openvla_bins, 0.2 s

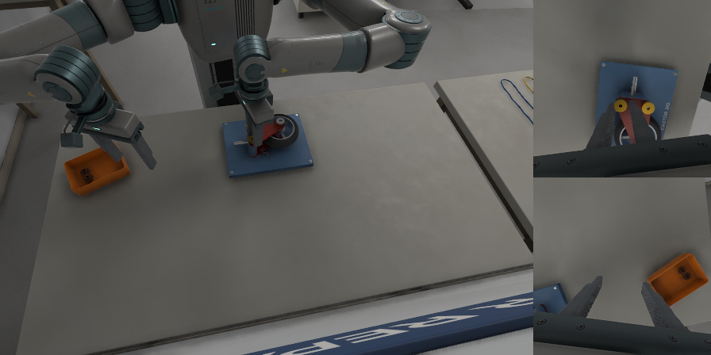R -327 -45 669, -2 47 88, -97 -22 9, 80. L -34 -114 770, -2 47 88, -43 -80 42, 28. Base. Camera 1508, 2 -47 -88

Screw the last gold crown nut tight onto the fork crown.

127 129 128 128 128 128 160 125 136 124 128 128 128 55 128 128 128
